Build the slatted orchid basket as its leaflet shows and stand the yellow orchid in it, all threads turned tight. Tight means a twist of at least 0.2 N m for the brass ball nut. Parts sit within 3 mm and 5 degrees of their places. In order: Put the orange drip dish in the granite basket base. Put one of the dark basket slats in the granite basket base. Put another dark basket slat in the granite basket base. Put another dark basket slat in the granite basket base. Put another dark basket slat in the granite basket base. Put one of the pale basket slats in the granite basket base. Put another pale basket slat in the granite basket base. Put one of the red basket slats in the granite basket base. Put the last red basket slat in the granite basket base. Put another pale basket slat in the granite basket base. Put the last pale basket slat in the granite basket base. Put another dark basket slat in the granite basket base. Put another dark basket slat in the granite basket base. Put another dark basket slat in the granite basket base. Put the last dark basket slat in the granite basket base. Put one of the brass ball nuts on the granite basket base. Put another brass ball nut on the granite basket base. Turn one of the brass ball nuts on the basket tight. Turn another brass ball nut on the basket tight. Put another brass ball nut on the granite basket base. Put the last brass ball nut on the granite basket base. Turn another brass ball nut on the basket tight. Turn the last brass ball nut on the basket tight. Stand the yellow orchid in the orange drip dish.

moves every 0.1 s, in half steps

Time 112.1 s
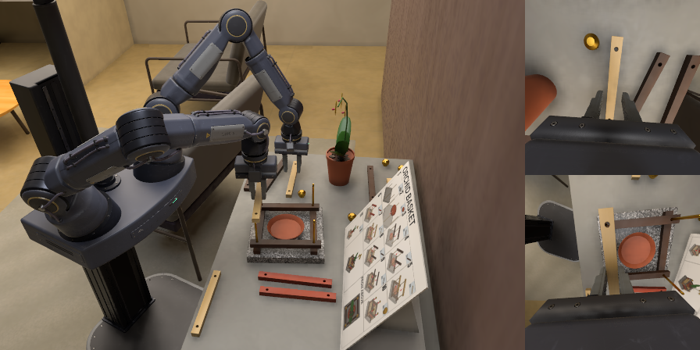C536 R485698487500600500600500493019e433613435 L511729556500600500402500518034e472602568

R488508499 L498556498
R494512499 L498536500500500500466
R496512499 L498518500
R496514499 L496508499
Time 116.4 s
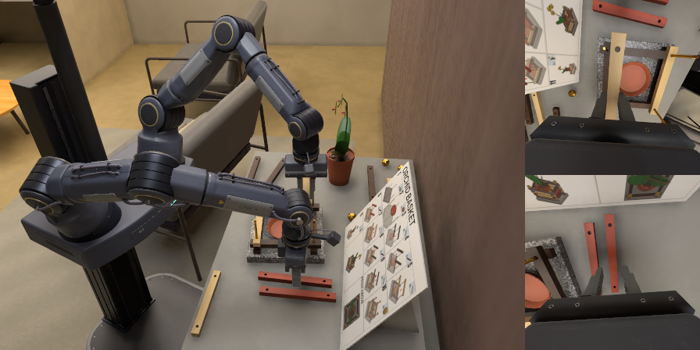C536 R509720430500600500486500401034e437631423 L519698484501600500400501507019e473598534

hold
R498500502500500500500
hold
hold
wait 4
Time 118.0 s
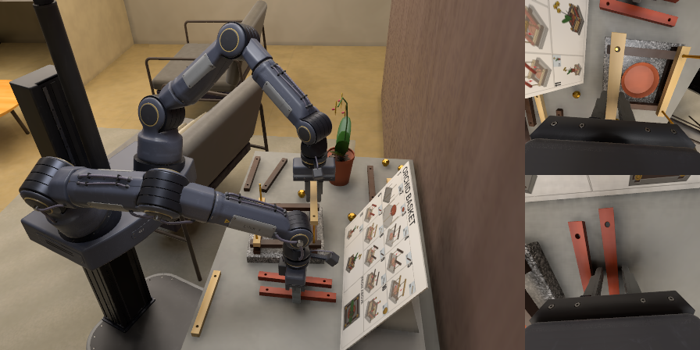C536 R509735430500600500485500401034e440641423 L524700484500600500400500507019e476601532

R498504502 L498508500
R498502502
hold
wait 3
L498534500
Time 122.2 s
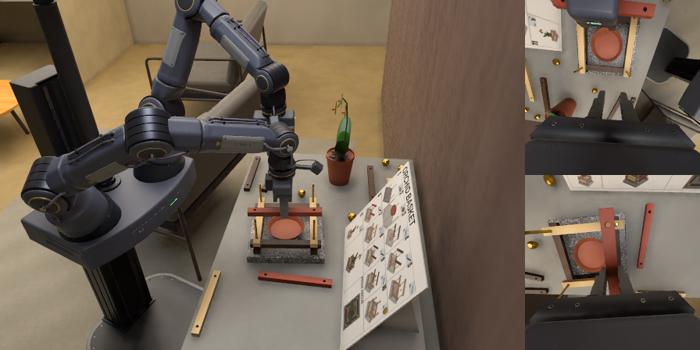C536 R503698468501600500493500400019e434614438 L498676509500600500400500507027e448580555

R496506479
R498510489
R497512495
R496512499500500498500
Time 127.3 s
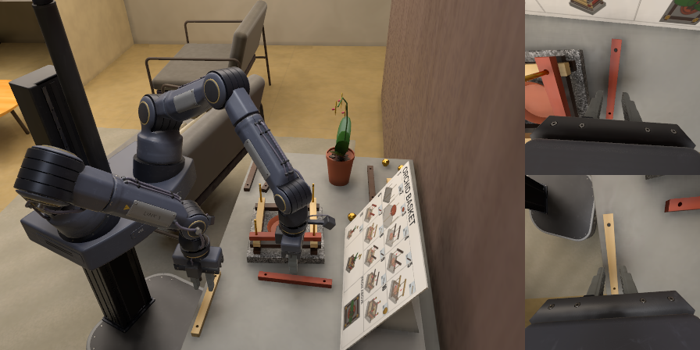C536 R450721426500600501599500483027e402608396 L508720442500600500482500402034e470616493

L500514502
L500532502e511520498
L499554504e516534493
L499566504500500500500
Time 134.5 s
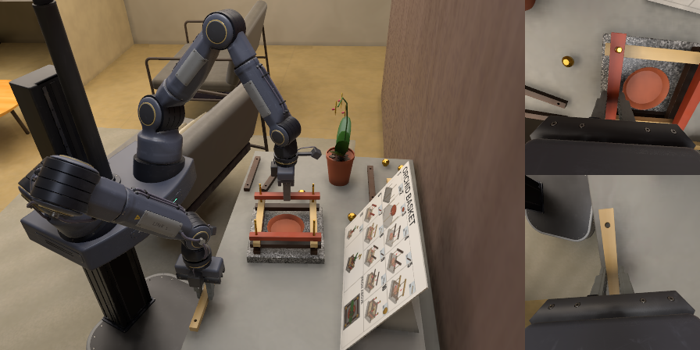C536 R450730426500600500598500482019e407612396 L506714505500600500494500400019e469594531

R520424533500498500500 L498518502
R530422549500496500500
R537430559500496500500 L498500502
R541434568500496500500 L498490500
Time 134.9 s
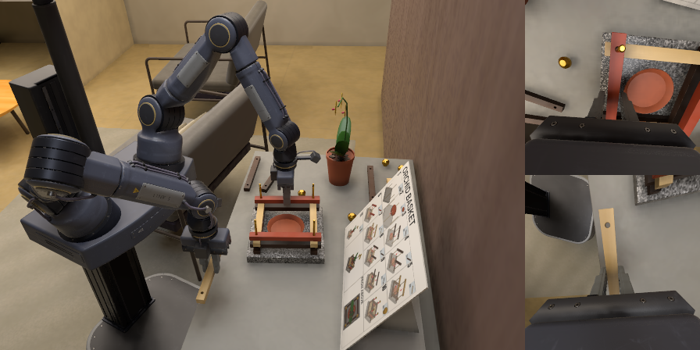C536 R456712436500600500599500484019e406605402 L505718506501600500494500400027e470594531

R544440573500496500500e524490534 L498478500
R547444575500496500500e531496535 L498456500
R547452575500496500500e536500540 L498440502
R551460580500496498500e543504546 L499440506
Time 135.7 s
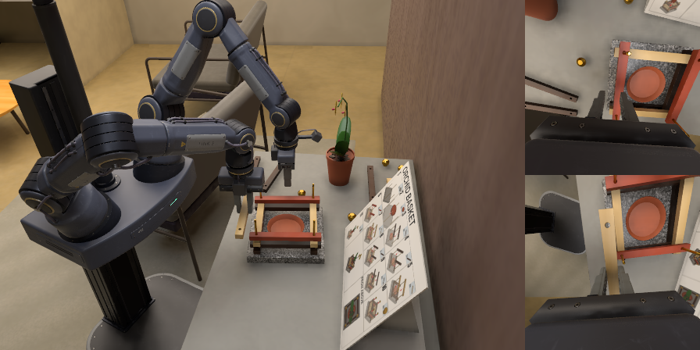C536 R478694470499600500599500490019e424607422 L507703512501600499494500400027e462587539

R551502580500496498500 L517532585
R543512568500496498500 L517534583
R534520554 L513530572
R518522530500498498500 L510520551
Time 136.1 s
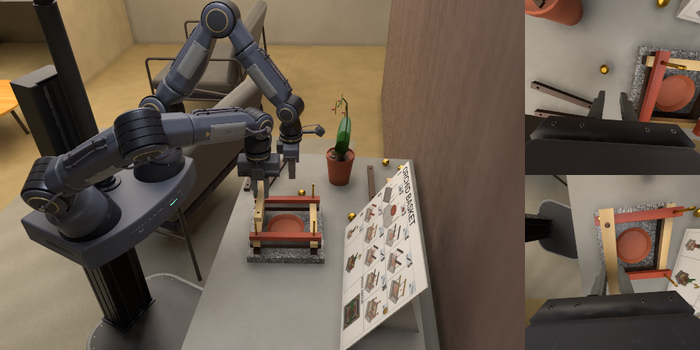C536 R487695484500600499600500492019e433613435 L510709527500600499494499400027e465590546

R506518511 L504512529
R500510502 L500506510
hold
hold
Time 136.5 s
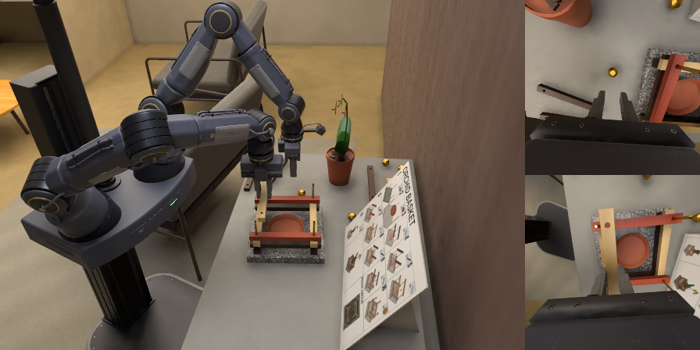C536 R489698487500600500600500493019e434614437 L512711533501600499494500400027e466591548

hold
hold
hold
R496500497
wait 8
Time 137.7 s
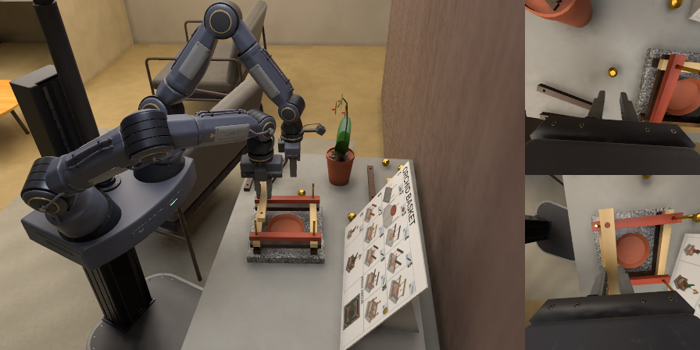C536 R489698486500600500600500493019e434614437 L512711533501600500494500400027e466591548

R484502501
R473504501502500502500
R473504501
R479506502e498500491
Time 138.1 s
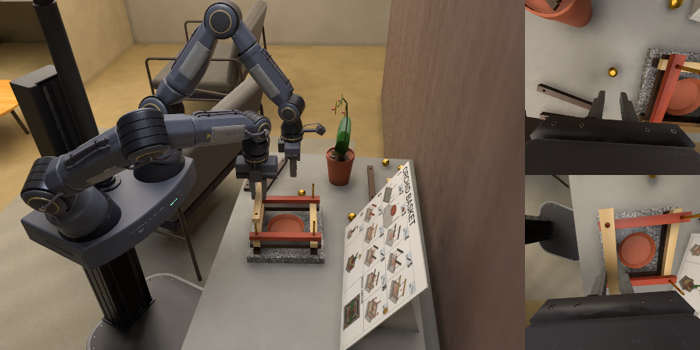C536 R485698487499600500600501493019e433613435 L512711533501600500494500400027e466591548

R487508501
R494510499
R496514499
R496514499
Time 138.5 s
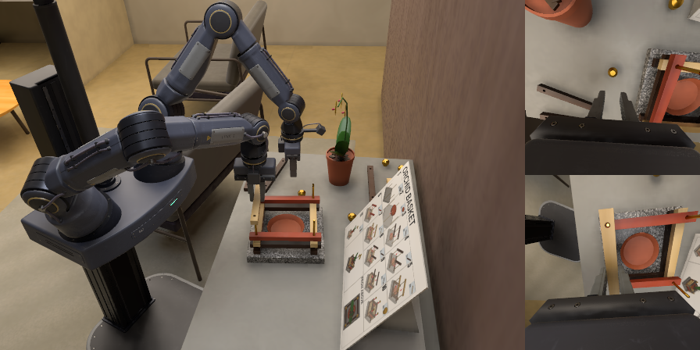C536 R484701487499600500600501493019e433614435 L512711533501600500494500400027e466591548

hold
hold
R498502500
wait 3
R496532499 L498500500500500500507
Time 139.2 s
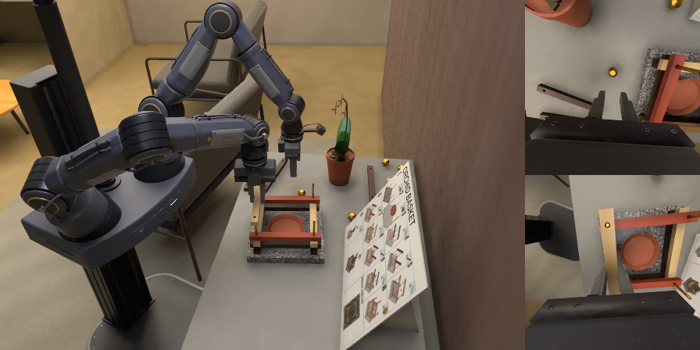C536 R484701487499600500600501493019e434614435 L512711533501600500494500400027e466591548

R496564499 L496500499
R498566500 L495500497
R498546498500500500510 L493498492
R498524498500500500508 L493496492500498500500
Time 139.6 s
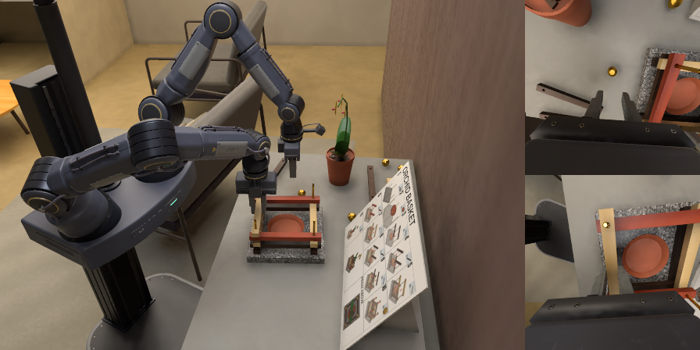C536 R484713487499600500600501493019e437620436 L511711532500600499494499400034e466591547

R498510500 L492496490
L490494490
R498500500 L488494487
R498488498 L489494485502498500500
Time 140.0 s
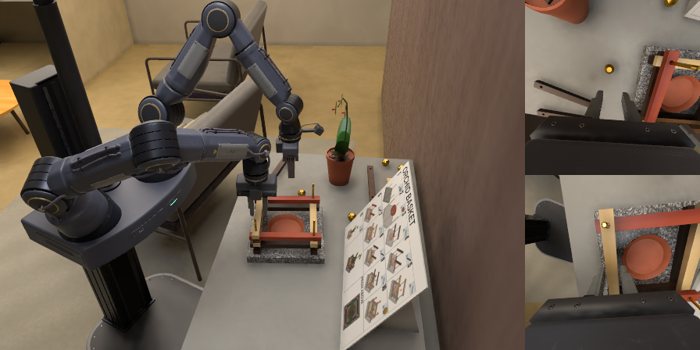C536 R484714487499600500600501493027e437620436 L510710530500600499494499400034e465590547

R496472497 L487492483
R495452495 L484490480500498500500
R492436490500504500500 L482490480
R483434464500514498500e467458464 L483490476500498500500
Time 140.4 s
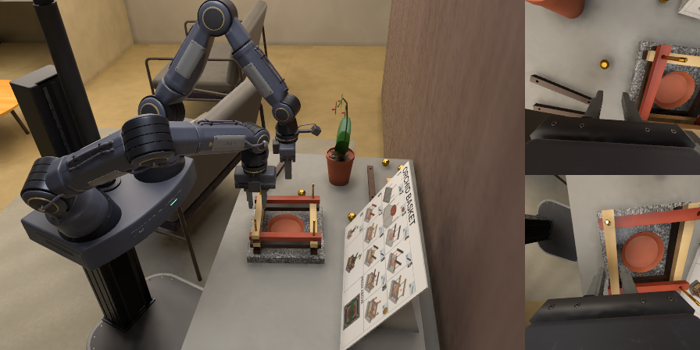C536 R484704486499600500600501492027e434615435 L507708526500600500496500400034e462588545

R474442431500524500507 L481488474500498500500
R465454403500530500500 L479488473500498500500
R458462387500534500500 L479488473500496500500
R454472380500536500500 L481488474
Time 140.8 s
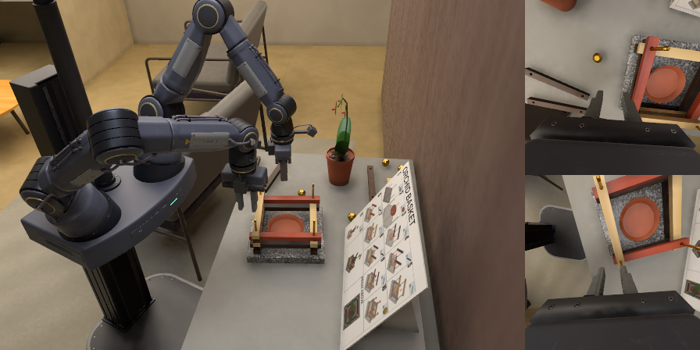C536 R477694467500600500596500471027e421605421 L503705521500600500498500400034e460586543

R456478380500534500500 L481488475500498500500
R456482380500534500500e424472443 L482490478
R456482380500534502500e423476449 L484490478500498500500
R454482378500536502500e423478457 L486490481
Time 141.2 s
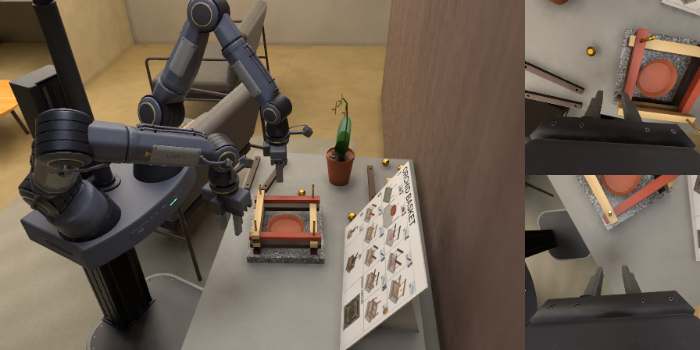C536 R469690445500600501587500451034e405598409 L500703516500600500499500400034e457584541

R455482376498536500500 L485492483500498500500
R456482380498536500500 L487494485
R456482380500536500500 L488494487
R458484381500534500500 L490496490500498500500
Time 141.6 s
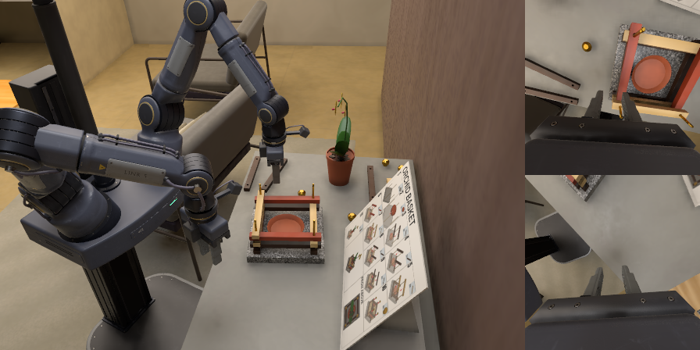C536 R459685416500600501569500427034e389593403 L498701512500600500500500400034e456583541

R456484378500534502500 L492496490
R454482378500534502500 L493498492
R454482378498536500500 L495498495
R455482382498536500500 L496498497
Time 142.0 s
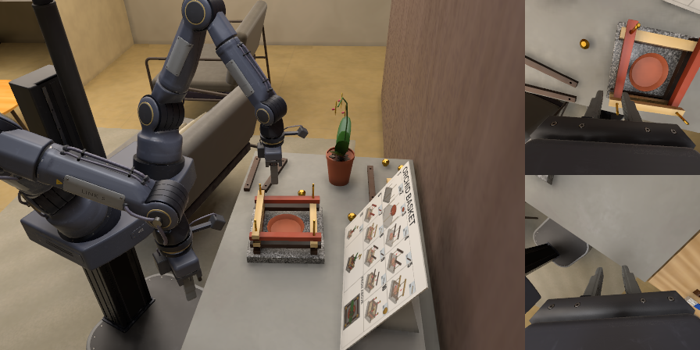C536 R450681389500600501548500412034e378592400 L496700510500600500501500400034e455583540

R457482383498536500500e473508484
R461484394498530500500 L498502500
R466488407500526500500
R477492436500516500500
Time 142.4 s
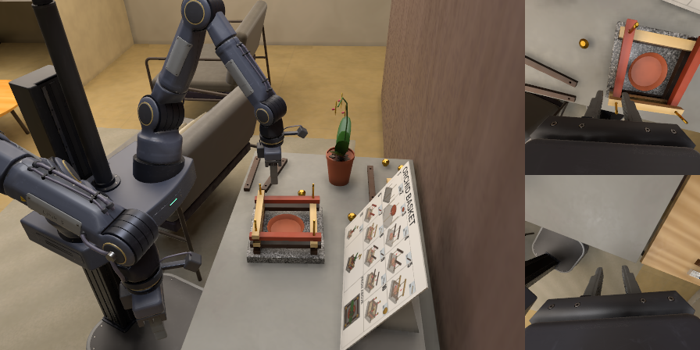C536 R442677366500600500526500404034e374594397 L496700510500600500501500400034e455583540

R484496460
R491498484
R496500497
hold
hold
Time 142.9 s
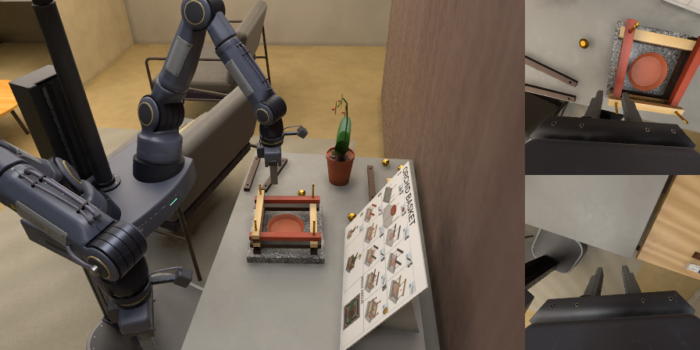C536 R440676361500600500524500403034e373595396 L496700510500600500501500400034e455583540

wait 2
R499500504
L499502504
R499500504
hold
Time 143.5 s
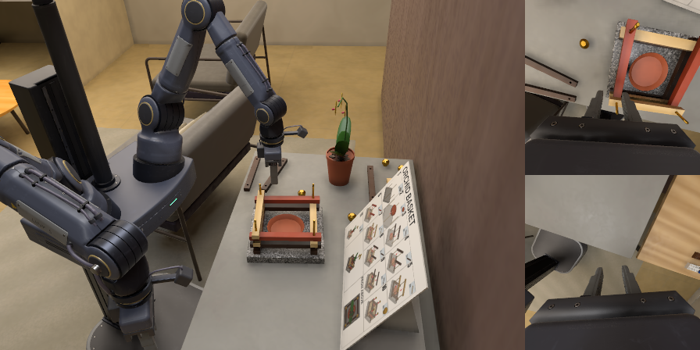C536 R440676361500600500524500403034e373594396 L496700510500600500501500400034e455583540

hold
hold
B501500503
B502499510
R500502502 B504498521
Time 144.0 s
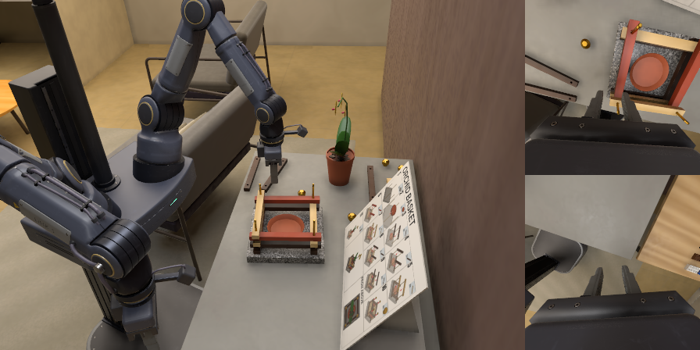C536 R442676362500600500525500403034e375594396 L496700512500600500502500400034e455583541

B507497533
B509496543
B512495554
B513494561
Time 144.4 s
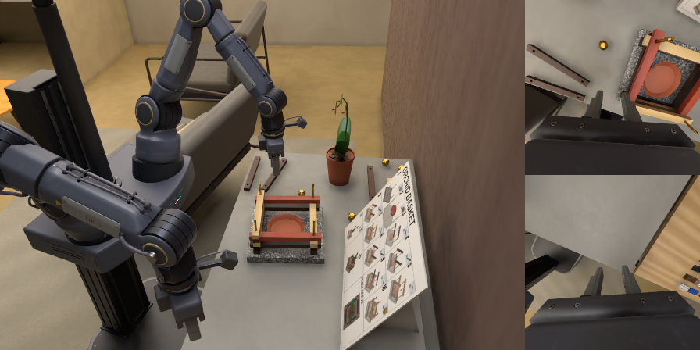C536 R462676368500600500537500407034e391595393 L497700523500600500515500401034e452583547

B514494567
B516493575
B517493578
B517493579
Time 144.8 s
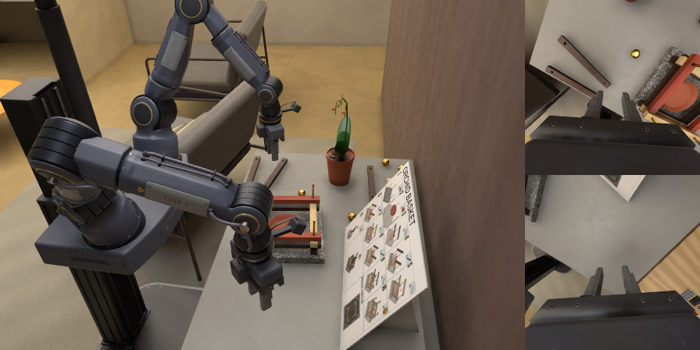C536 R493676384500600500556500417034e419595394 L495700544500600500536500407034e446583557

B517493579
B517493579
B516494575
B515494570
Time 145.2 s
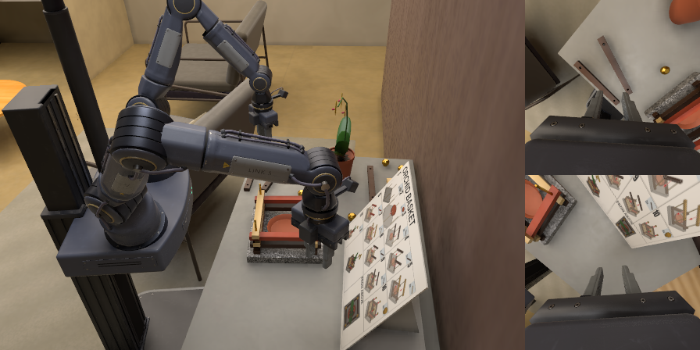C536 R523676409500600500573500432034e448595402 L488700565500600500556500417034e437583567

B514494563
B512494555
B510495546
B508497536
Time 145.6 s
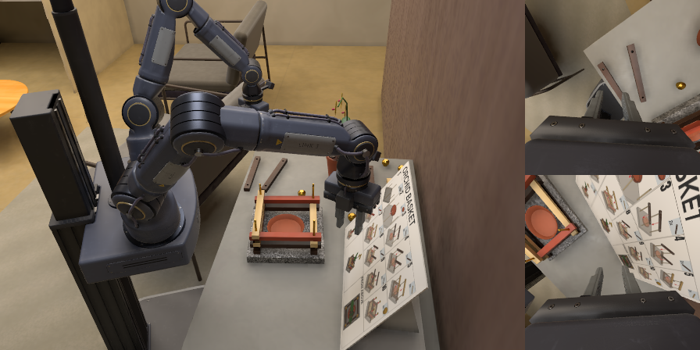C536 R541676431500600500584500445034e468594411 L480700578500600500569500428034e429583572

B505498525
B503499514
hold
R497502499500502500500 B500500501
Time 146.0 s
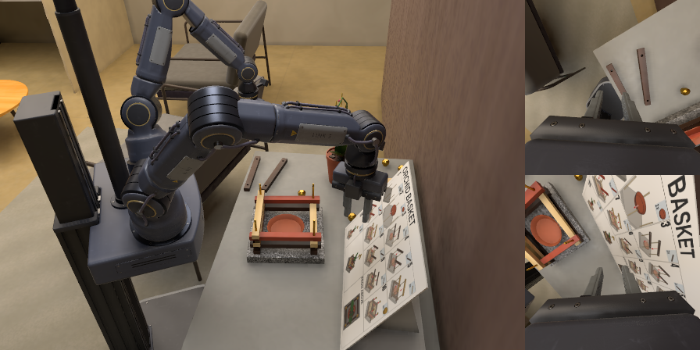C536 R545676438500600500586500450034e474594415 L477700582500600500573500431034e426583573

B500499502
R498500501 B501499505
B502499507
B502500508
